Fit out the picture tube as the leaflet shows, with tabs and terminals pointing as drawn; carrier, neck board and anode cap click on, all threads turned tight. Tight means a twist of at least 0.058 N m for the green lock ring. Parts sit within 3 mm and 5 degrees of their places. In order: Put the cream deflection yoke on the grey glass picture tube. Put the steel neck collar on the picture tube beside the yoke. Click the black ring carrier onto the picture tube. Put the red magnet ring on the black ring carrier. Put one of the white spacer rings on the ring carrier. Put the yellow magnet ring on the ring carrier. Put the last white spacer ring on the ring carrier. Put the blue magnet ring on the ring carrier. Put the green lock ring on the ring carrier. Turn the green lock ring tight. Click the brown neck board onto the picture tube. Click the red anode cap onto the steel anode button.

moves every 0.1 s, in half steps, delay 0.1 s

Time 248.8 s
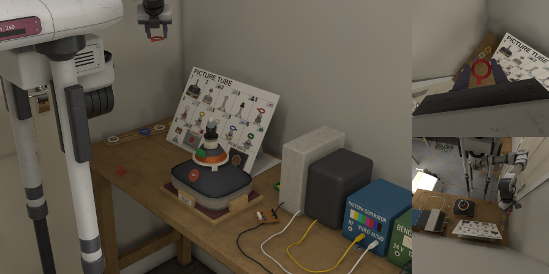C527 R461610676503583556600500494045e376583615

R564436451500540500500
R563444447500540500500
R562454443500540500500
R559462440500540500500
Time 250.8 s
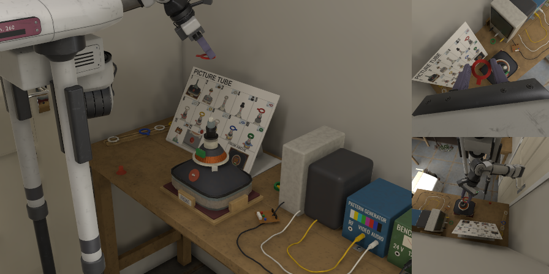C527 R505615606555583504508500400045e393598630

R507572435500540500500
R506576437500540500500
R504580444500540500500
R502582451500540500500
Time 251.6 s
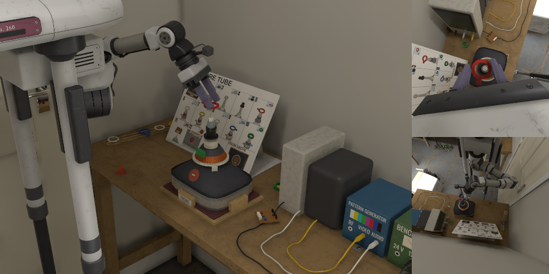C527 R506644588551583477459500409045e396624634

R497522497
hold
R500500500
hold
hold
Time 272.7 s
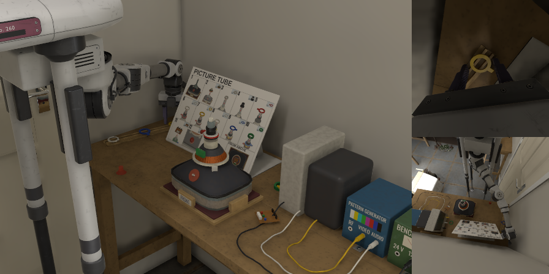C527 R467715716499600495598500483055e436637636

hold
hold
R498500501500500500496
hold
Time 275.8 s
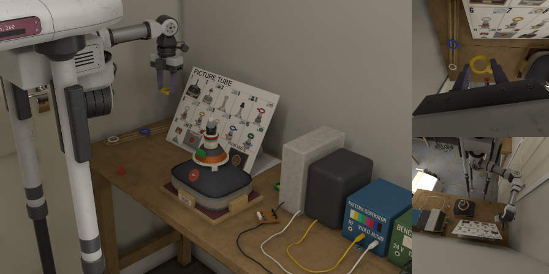C527 R467661669497600496580500440045e389611631

R543462396498528501500e502488499
R547466397500528500500e511484503
R549470397500528500500e517458501
R551472394498528501500e521448502
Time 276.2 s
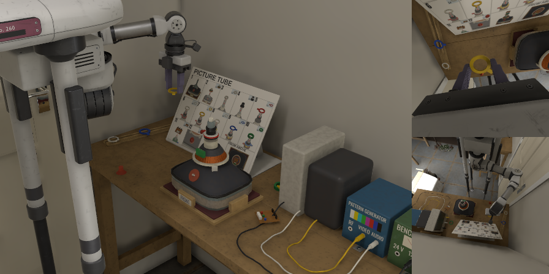C527 R476654648495600498567501425045e390606631

R551474394497528499500
R551478396497526499500
R551478396498526501500
R553480395498528501500
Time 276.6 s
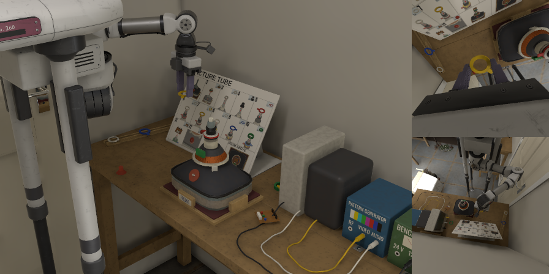C527 R485650630495600498554501416045e398599632

R553482395500530500500
R553484395499530498500
R553486395499532498500
R553490395498534501500
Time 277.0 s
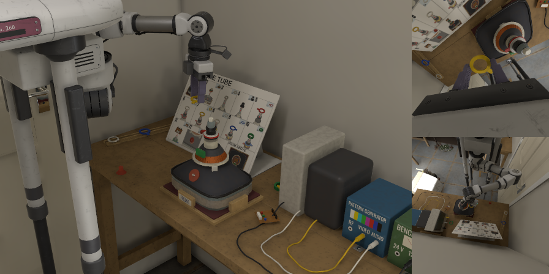C527 R496647609495600499535501406045e412595635

R551494400498536501500
R545502410498538501500e587502504
R536508428499538498500
R524512455500530500500
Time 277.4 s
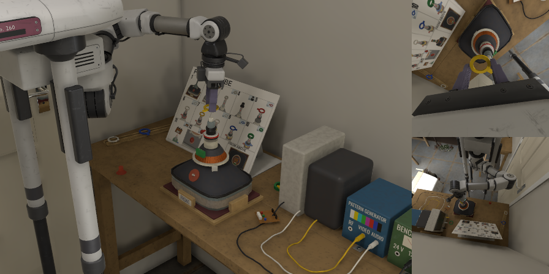C527 R505646591494600500509500400045e430594635

R510512480500522500500
R505506494
hold
R500500500
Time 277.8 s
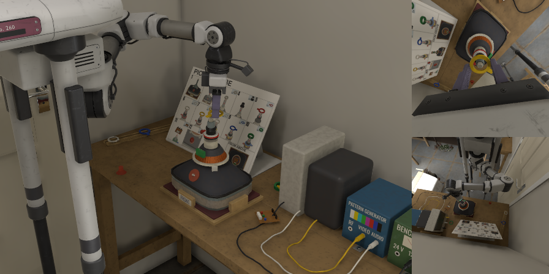C527 R507648588494600500499500400045e433595635

hold
hold
R487510504500502500500
R475522508
R479536507
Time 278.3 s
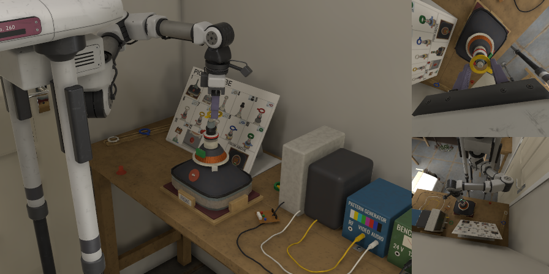C527 R504650589494600500498500400045e430596636

R490542503
R500538500
R500528500
R500520500
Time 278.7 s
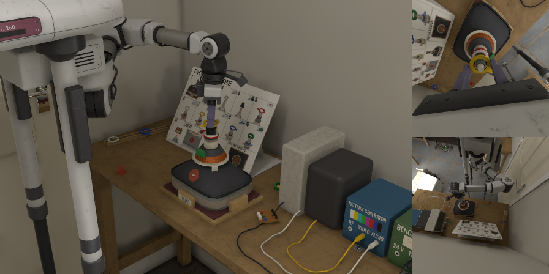C527 R503658589494600500499500400045e429600637

R500518500
R500522500
R500524500
R500520500
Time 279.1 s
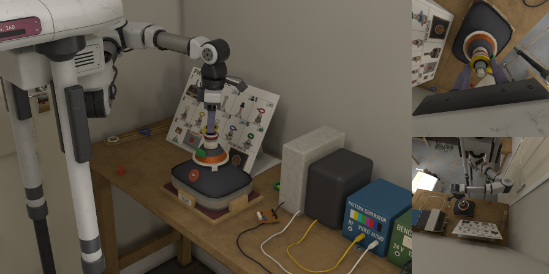C527 R503662589494600500498500400045e429602637

R500514500
hold
hold
R500500500
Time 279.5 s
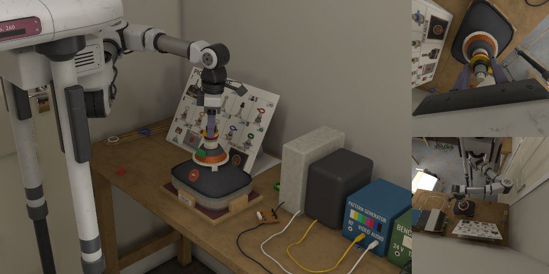C527 R503664589494600500498500400045e430603637

hold
hold
R500500500500500500513
hold
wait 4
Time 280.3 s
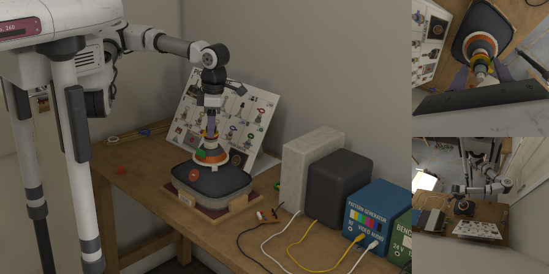C527 R503663589494600500498500400058e430603637

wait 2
R502472499
R504444499
R504426501
R502430499
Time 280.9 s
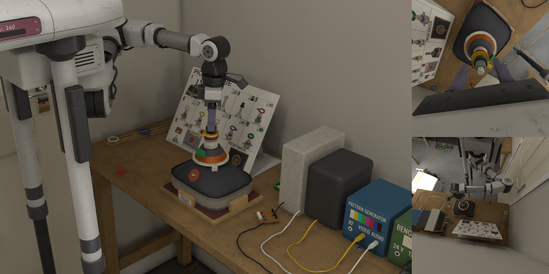C527 R503655589495600500499500400058e430598636

R503446503499492498500
R502462506501484496500
R502470514500474492500
R501472523501466489500e468492497
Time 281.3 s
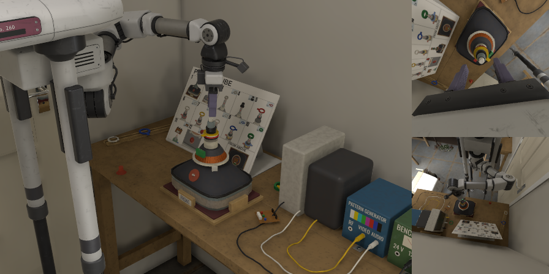C527 R504645591499600500511500401058e427593635

R498476534501462489500
R495482545503460491500
R491486553503460491500
R489490558503462491500
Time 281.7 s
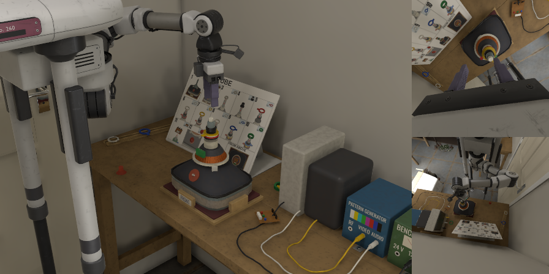C527 R503641599504600502535500406058e418592634

R486494561505462490500
R482498564505462490500
R477504568506462492500
R476506570508462491500
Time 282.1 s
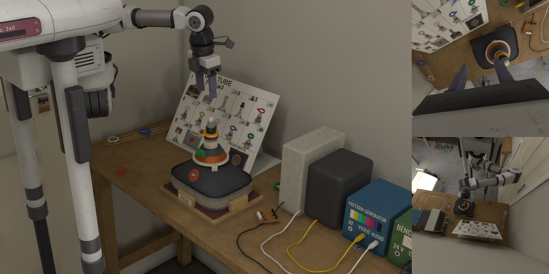C527 R499641613510599508561500421058e407592633

R472508572508460491500
R468510573508460491500
R464512572508462493500
R460514573508462493494
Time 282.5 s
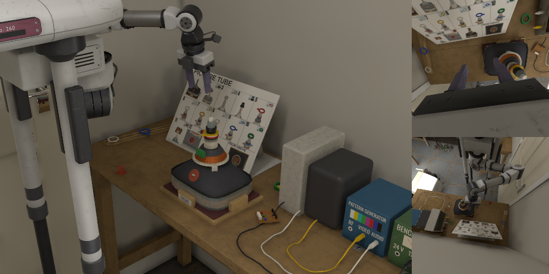C527 R493643626512598515578500438058e397592630

R456516573511462495500
R453518571511462495500
R451520570511462496500e455510485
R448522569509462495500
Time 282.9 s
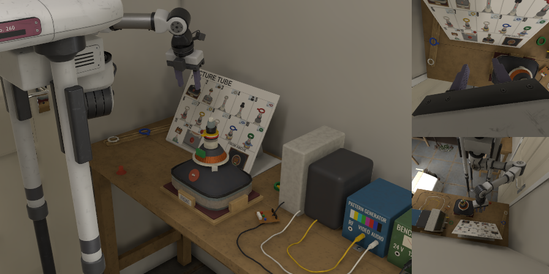C527 R484646640511596525592500461052e387593626

R446524567510460497500
R441526565511460496500
R438528563512462498500
R437528560512462498500
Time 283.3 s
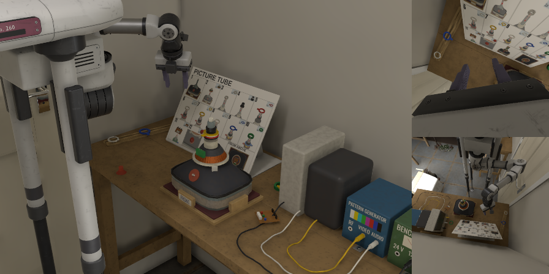C527 R471652655504594535600500490052e380595623

R434530558511462501500
R431532555511460501500
R430534551511462501500
R429536547511462501500
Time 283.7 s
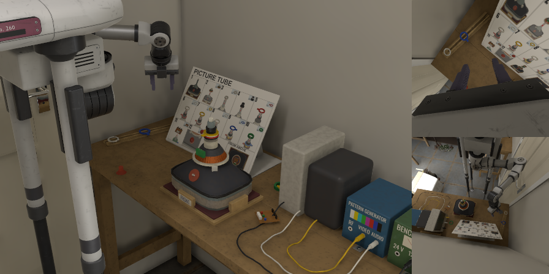C527 R457659666493591542599500517052e374597620

R428538545511462503500
R426540544512460505500
R427542540510460505500
R425544536510462505500
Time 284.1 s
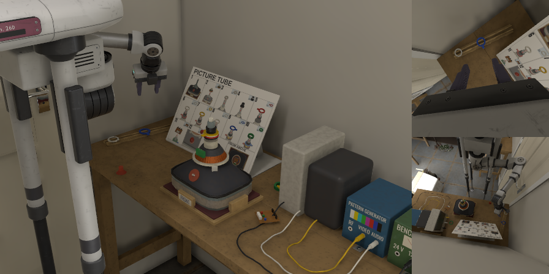C527 R442667675478587544590500543052e371599618

R426546532510462505500
R425548528510462505500
R428550525508462506500
R431554520509462508500
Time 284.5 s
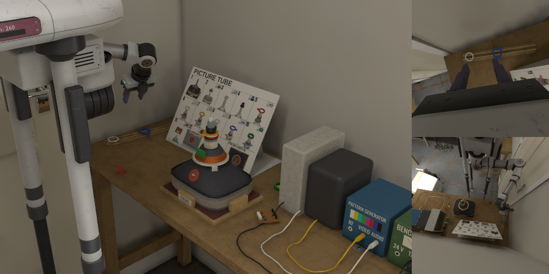C527 R429676679466584542578500563052e369604618

R434558516509460508500
R437560513507460508500
R442566510507462508500
R449568505507462508500
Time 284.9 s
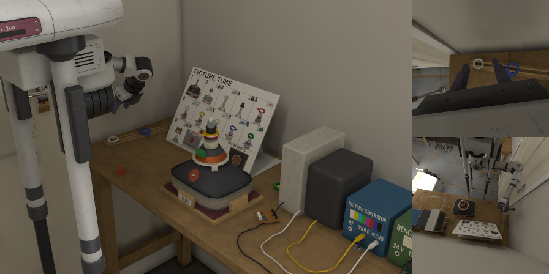C527 R416688682450579535558500582052e371611620

R459574502505462509500
R469574501505464509500
R480564498502472508500
R491546497502480506500
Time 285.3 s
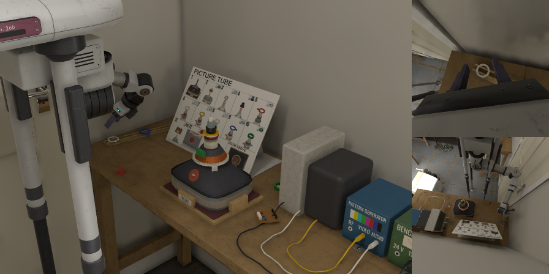C527 R409703682438575523535500594052e375622623

R497524499
R500510500501496502500
R500500500
hold
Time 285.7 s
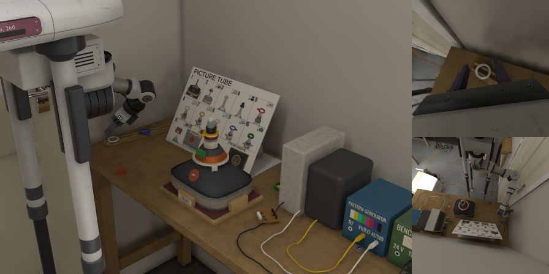C527 R409705682436574521532500595052e377624625

hold
R500500500
R500504500
R500522500
R500540500
R502540499
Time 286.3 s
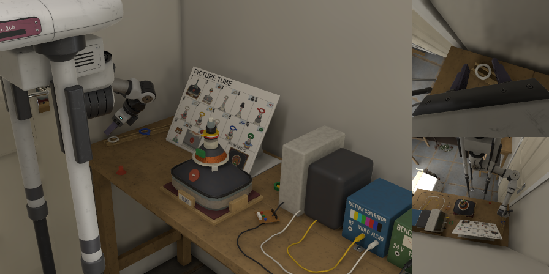C527 R409708682436574521532500595052e378627625

R503528501
R500516500
R500510500
hold
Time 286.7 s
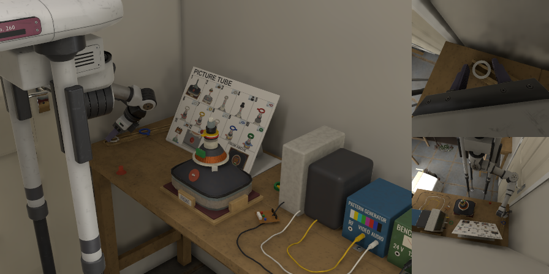C527 R409714682436574521532501595052e379629625

hold
hold
R500500500502500499496
hold
R498500501500500500500
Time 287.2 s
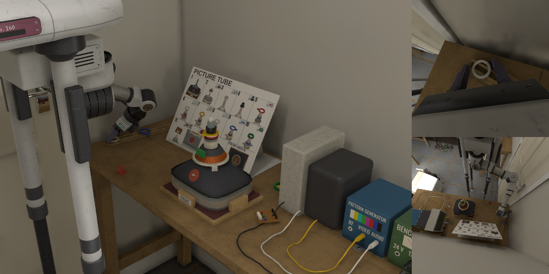C527 R409714682436574522532500595052e379629625

hold
R500500500500500500496
hold
R500500500500500500496
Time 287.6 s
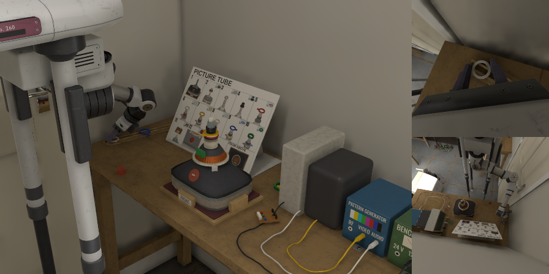C527 R409714682436574522532500595044e379629625

hold
R500500500500500500496
hold
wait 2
R500472500500502500500
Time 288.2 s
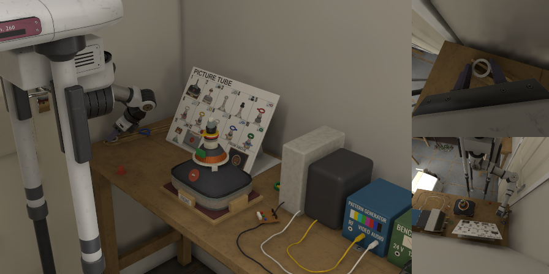C527 R409714682436574522532500595041e379629625

R502442499500504500500
R508412498500510500500
R517400493498516501500
R529394487498520501500
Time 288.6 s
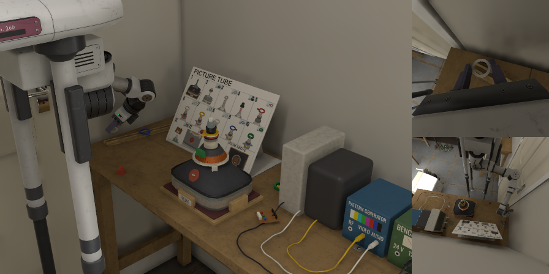C527 R411696681438574527540500592041e375619624

R542398481500522500500
R554406473500522500500
R563412466498522501500e517422501
R568422458498524501500e526420502
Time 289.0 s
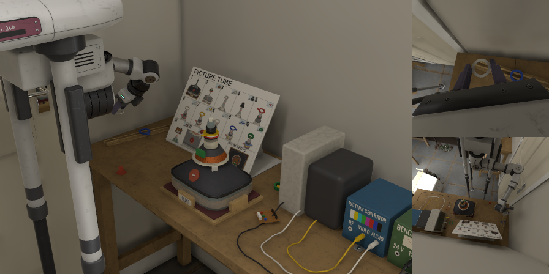C527 R421679676443574535552500585041e375606623

R573428452500524500500
R578438446500524500500
R579442444498522501500
R581450439498522501500
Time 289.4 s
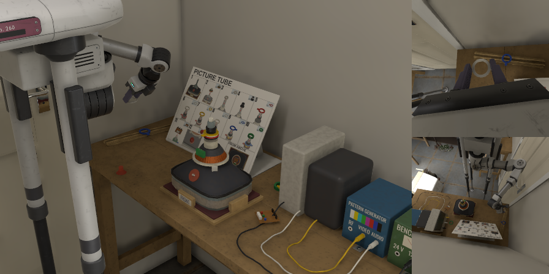C527 R436666666449574544566501575041e381595624

R583452436498522501500
R582458433500524500500
R581462431500524500500
R580466429500522500500
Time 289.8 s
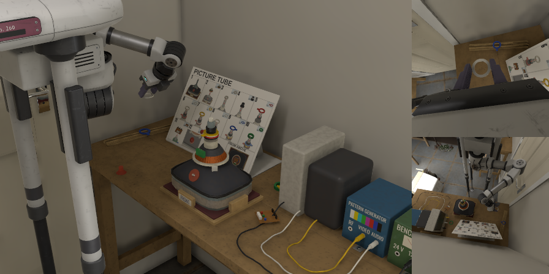C527 R452657653457574551577501564041e390591627

R580468427498522501500e574452510
R579472423498522501500e580448507
R577472419498524501500
R577478417500524500500
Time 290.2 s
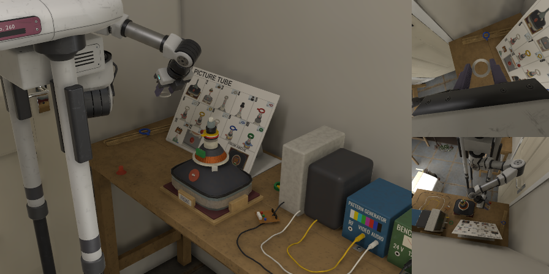C527 R468651637465574557586502551041e405583629

R575478418500524500500
R574482414500524500500
R571482413498524501500
R570484409498526501500
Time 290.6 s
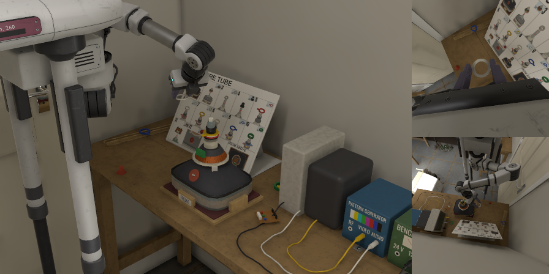C527 R485646618476574563594502533041e424580630

R568486408498528501500
R567492406498530501500
R563494407500530500500e602500479
R556500411500534500500
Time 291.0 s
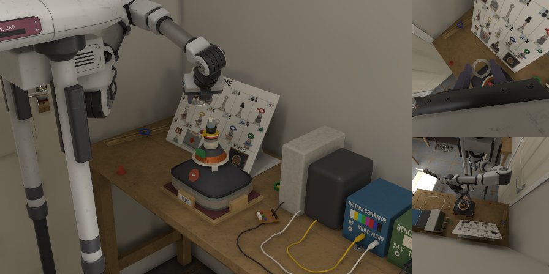C527 R498644599489574566599502513041e444578627

R547508422498536501500
R531512451498530501500
R516512476500520500500
R504508492500510500500
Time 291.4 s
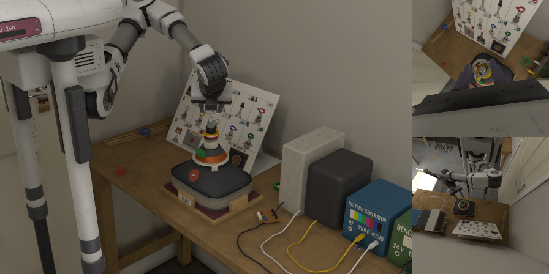C527 R504646590502574567600503495041e455579624

R501504497
hold
hold
R499518504
R497536505
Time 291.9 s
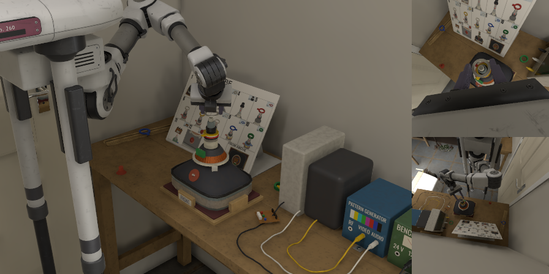C527 R504649590502575567600503494041e455579624

R497546505
R498542501
R500532500
R500524500
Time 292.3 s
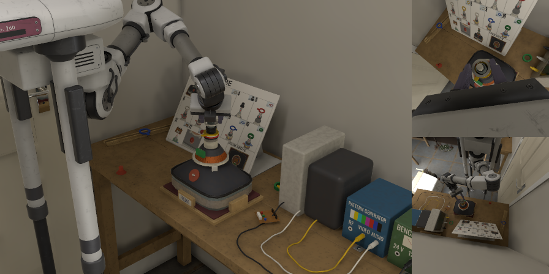C527 R503656591502574567600503494041e458583625

R500520500
R500522500
R500518500
R500514500
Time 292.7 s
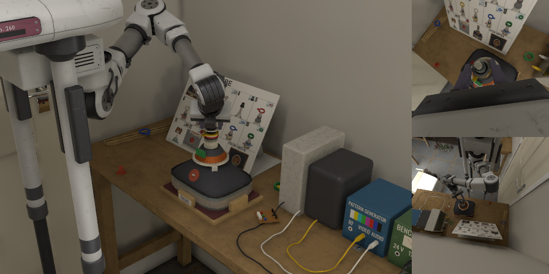C527 R504660591502574567600503494041e460585625

R500508500
hold
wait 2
R500500500500500500514
hold
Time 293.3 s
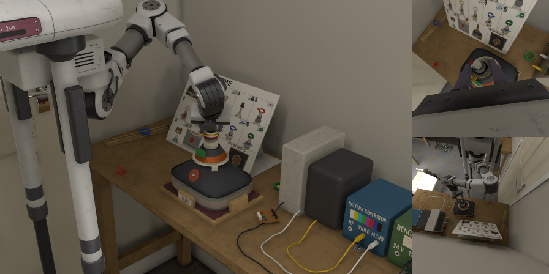C527 R504661591502574567600503494041e460586625

hold
hold
hold
hold
R498478482
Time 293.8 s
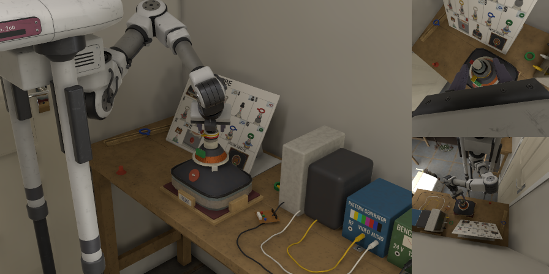C527 R504661591502574567600503494055e460586625

R498458467
R501450477497498499500
R502458508
R502472554496496499500
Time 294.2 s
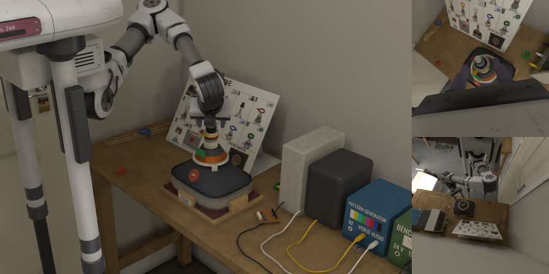C527 R504654587502575566600502495055e459582624

R498486589496496499500
R494498609496494499500
R487506613
R481512613498496501500
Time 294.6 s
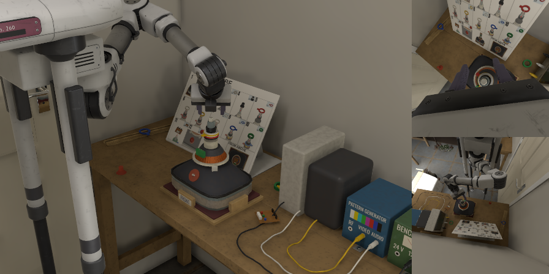C527 R503651604500577564600502498055e440582630

R476514612
R472516611497498499500
R467520609499498498500
R463522608499496498500
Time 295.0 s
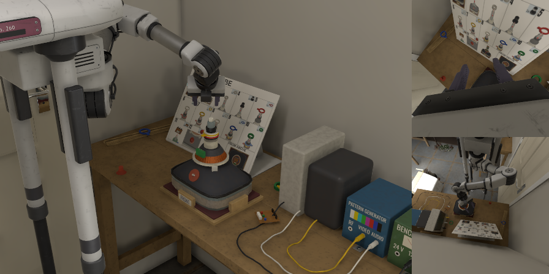C527 R497655629499578562600502500055e420585632

R459524605
R454526602498498501500
R449528600498498501500
R447530598497496499500
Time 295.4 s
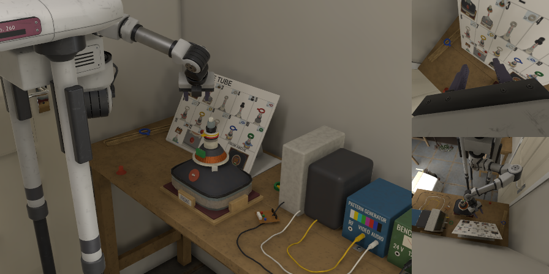C527 R488660650498579561600502502055e404589631

R444532595
R441534592497498499500
R436536589498498501500
R433538586498498501500
